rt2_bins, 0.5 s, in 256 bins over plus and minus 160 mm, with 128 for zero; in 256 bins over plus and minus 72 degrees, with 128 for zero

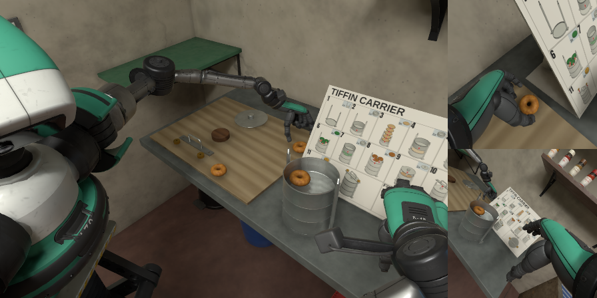R 651 38 278, 8 38 -92, 20 90 39, 96, tips 15 -12 123, 21 106 124, 4 106 125, -13 107 122, -28 104 102. L 542 589 75, 16 -29 -94, -89 -47 0, 47, tips 15 -4 124, 15 -89 126, 7 -43 74, -10 -40 66, -21 -39 59. Base. Camera 483 -313 706, -19 78 -60, 98 16 -10

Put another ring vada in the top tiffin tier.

0 128 128 128 128 128 128 0 128 128 128 128 128 128 128 128 128 128 128 128 128 128 128 129 127 128 127 128 127 129 128 128 128 128 128 128 128 128 128 128 128 128 128 128 128 128 128 128
